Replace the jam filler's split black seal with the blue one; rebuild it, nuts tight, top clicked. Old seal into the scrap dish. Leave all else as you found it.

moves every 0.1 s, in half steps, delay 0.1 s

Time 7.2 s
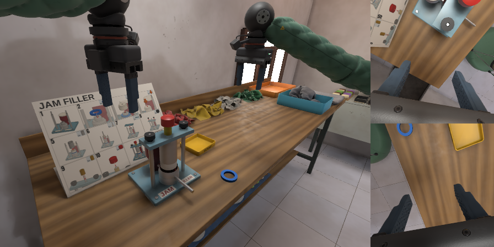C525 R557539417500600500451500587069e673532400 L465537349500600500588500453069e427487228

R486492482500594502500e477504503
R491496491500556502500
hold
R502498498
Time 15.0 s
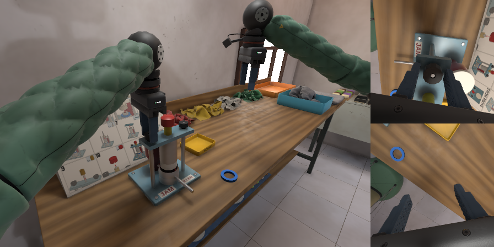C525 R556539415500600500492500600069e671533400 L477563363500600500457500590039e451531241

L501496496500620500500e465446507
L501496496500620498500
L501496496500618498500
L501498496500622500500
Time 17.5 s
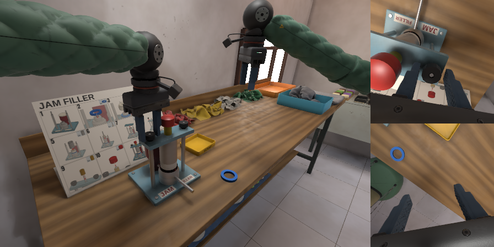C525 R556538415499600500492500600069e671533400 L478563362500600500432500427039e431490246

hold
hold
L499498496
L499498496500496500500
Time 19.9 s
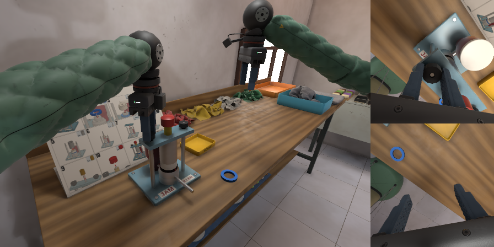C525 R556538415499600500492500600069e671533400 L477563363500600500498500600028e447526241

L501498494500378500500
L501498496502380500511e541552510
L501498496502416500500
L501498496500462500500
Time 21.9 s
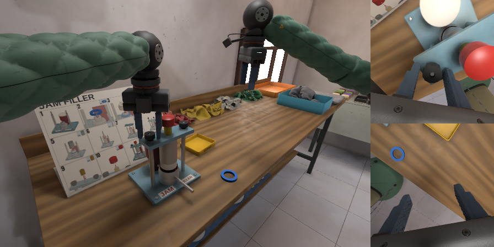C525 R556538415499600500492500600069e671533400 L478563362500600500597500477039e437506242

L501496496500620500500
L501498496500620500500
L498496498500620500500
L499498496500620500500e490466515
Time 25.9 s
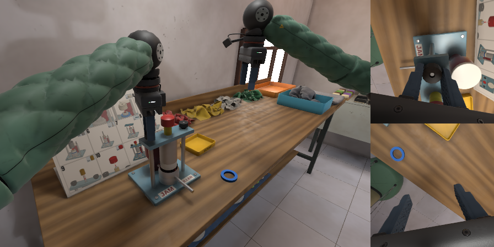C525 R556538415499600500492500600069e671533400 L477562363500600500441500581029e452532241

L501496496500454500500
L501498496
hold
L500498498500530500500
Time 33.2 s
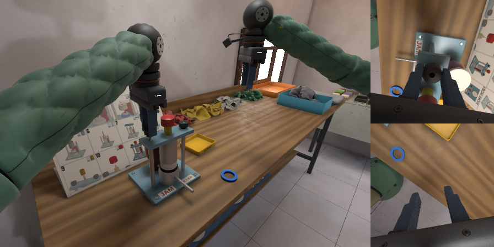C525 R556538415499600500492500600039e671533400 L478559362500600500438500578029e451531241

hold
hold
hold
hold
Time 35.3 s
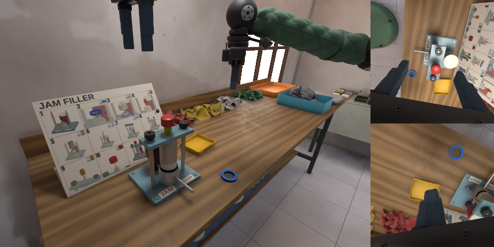C525 R541538407502600500499500400000e664505418 L477506352500600500438500578075e427477239

R482496485498380502500
R482496487500380500500 L503496496
R482494487500384500500
R482496487500382500500
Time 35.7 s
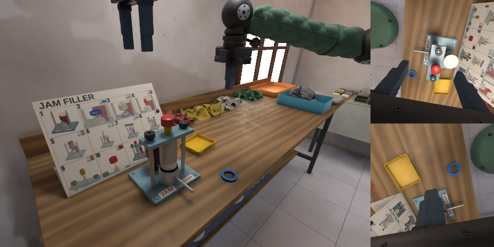C525 R537538404501600501575500434000e660500420 L477506352500600500438500578075e427477239

R482496487500384500500
R480496487500384500500
R480496485500382500500
R480496487500382500500e469490506
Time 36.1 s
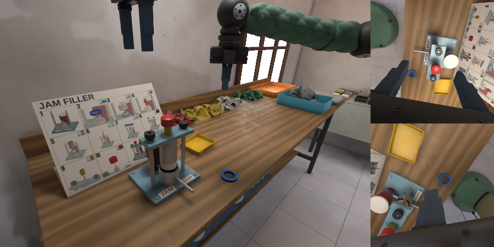C525 R533538402500600501599499510000e656495422 L477506352500600500438500578075e427477239

R482498487500380500500
R482496487500380500500
R482496485500380500500
R486496488500408500539
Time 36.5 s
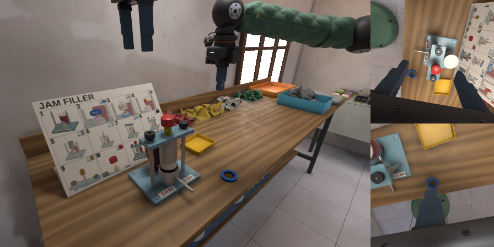C525 R529538400500600501558500582000e653492424 L477506352500600500438500578075e427477239

R493498493500452500500
hold
hold
hold
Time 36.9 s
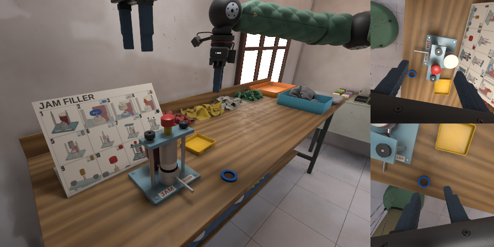C525 R527538399499600501529500596039e652490424 L477506352500600500438500578075e427477239

hold
R500496498500526500500
R500496498500568500500
R501496496500600500500
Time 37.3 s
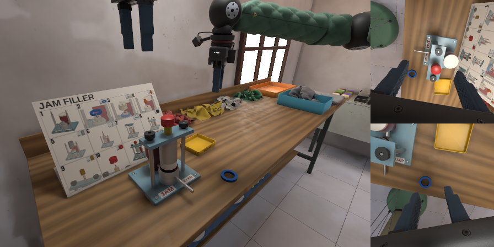C525 R527538399499600501549500587039e651492424 L477506352500600500438500578075e427477239

R503498496500612500500
R503498496500614500500
R502498498500616500500
R500498498500614500500
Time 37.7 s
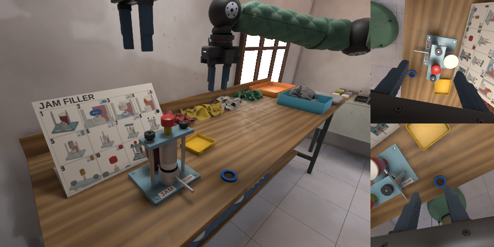C525 R527538399500600501597500525039e651497422 L477506352500600500438500578075e427477239

R500496498500616500500
R500498498502620500500e486538486
R502498498502620500500
R503498496500620500500
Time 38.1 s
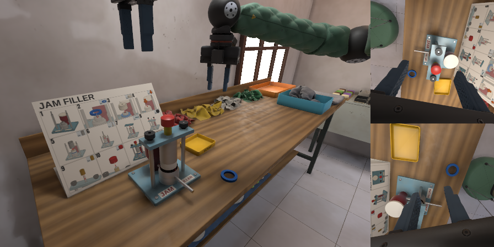C525 R527538399501600501583500444039e650503420 L477506352500600500438500578075e427477239

R500496498500620500500
R501498496500618500500
R500496498500622500500e483544479
R503498496500622500500
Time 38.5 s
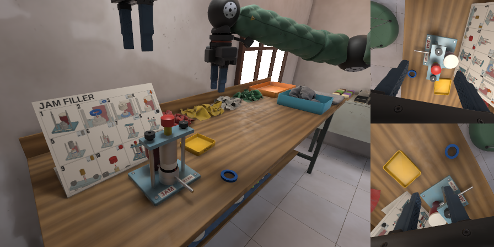C525 R527538399501600499513499401039e649510417 L477506352500600500438500578075e427477239

R501498496500622500500
R500498498502620500500
R500498498502618498500
R502498498500620498500e478550471
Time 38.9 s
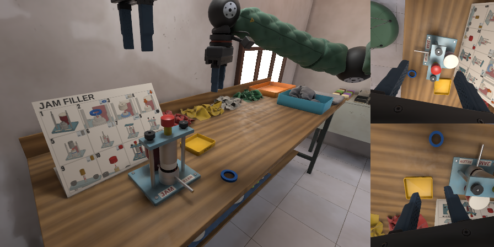C525 R527538399501600499432500426039e648519412 L477506352500600500438500578075e427477239

R502496498500618500500
R501498496500620500500
R500498498502618500500
R500498498500604500500
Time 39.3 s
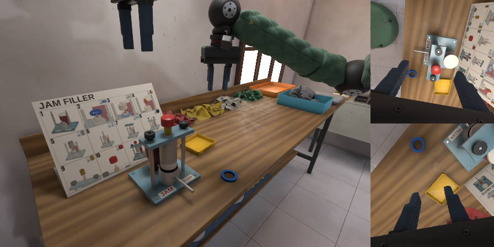C525 R527538399500600499400500501039e645529406 L477506352500600500438500578075e427477239

R502498498500566500500
hold
R500496498502504500500
R500496498
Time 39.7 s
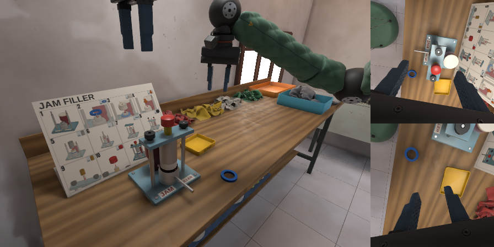C525 R527538399499600499405500530039e644532403 L477506352500600500438500578075e427477239

hold
R502496498500500500461
hold
hold
hold
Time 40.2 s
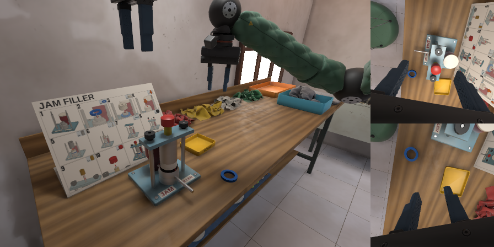C525 R527538399499600499405500530016e644532403 L477506352500600500438500578075e427477239

hold
hold
R500498498500488500500
R497498495500448500500
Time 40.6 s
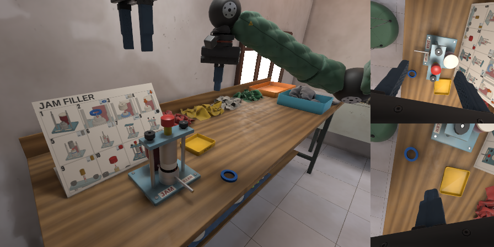C525 R527538399499600499404500528000e644532403 L477506352500600500438500578075e427477239

R493496493500406500500
R489496492500384500500
R489496492500380500500
R489496490500380500500e488458525
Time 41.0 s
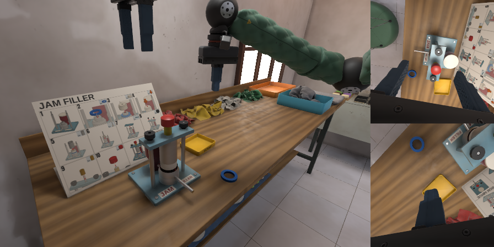C525 R525538398500600499411500455000e644522410 L477506352500600500438500578075e427477239

R491496491500382500500e487462520
R489496490500382500500e485462520
R489496492500380500500e485462520
R489496490498378500500
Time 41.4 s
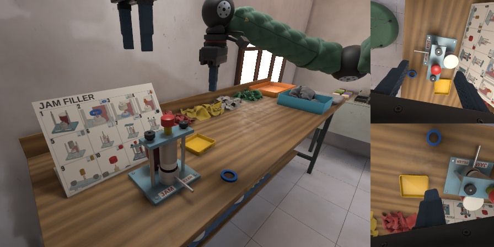C525 R522538396501600500476500403000e643514415 L477506352500600500438500578075e427477239

R489496490498382500500
R489496492500380502500
R489496492500378502500
R489496492500378500500
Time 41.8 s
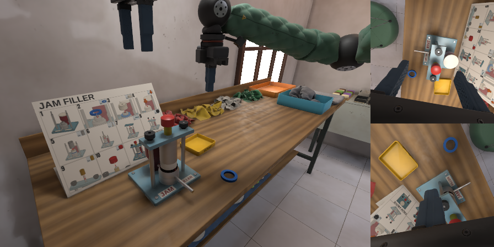C525 R520538395501600501557500418000e642505419 L477506352500600500438500578075e427477239

R489498490500380500500
R489496490500378500500e478476509
R489496492500380500500
R487496492498380500500
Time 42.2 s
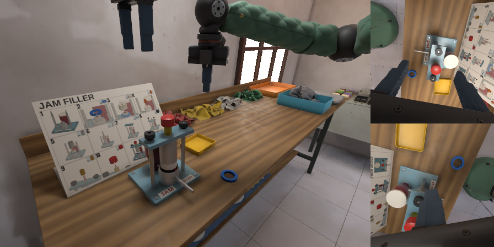C525 R517538394500600501599500490000e639499421 L477506352500600500438500578075e427477239

R489496492500380500500
R489498490500380500500
R489496490500380500500
R489496490500378500500
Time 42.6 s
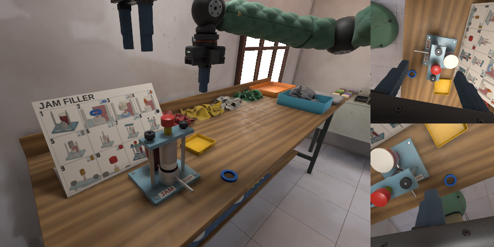C525 R515538392500600501573500569000e637493423 L477506352500600500438500578075e427477239

R491496491500392500539
R495496495500432500500
R499498496
hold
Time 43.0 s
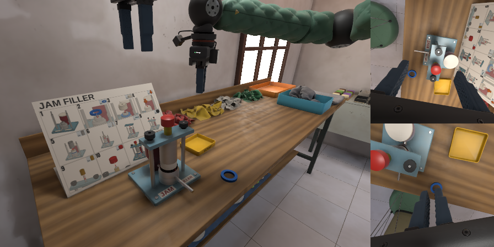C525 R513538391499600501530500596032e635489424 L477506352500600500438500578075e427477239

hold
hold
R502496498500510500500
R502496498500550500500
R502496498500590500500
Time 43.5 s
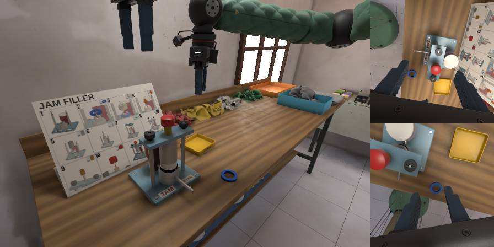C525 R513538391499600501535500594039e635490424 L477506352500600500438500578075e427477239

R502498498500610500500e490536486
R502498498500612500500
R502498498500616500500
R500498498500618500500
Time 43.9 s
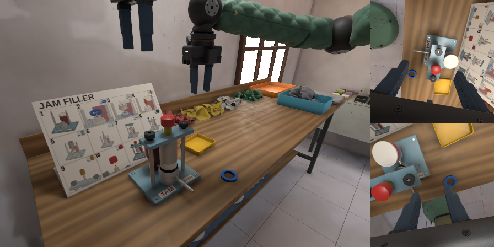C525 R513538391500600501591500542039e635496422 L477506352500600500438500578075e427477239

R500498498502618500500
R502496498502622500500
R502498498500620500500e488542482
R502498498500620500500
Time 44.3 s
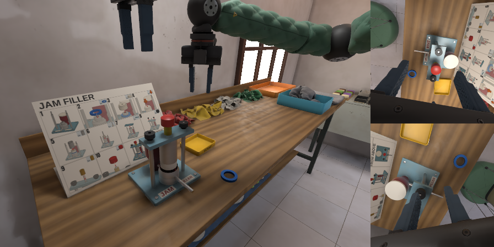C525 R513538391501600501591499459039e634503419 L477506352500600500438500578075e427477239

R502498498500620500500
R502496498502620500500
R502498498502618500500e485546476
R500498498500622500500
